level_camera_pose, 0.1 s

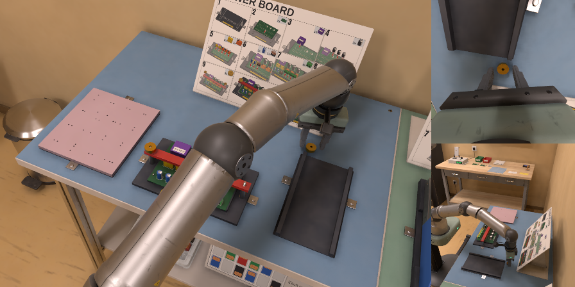R 296 745 652, 0 100 0, -99 0 13, 42. Base. Camera 760, 4 76 65, 100 -6 0
R574686413500600500401500513042 B500500500

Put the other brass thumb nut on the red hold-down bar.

R574689413500600500401500516042
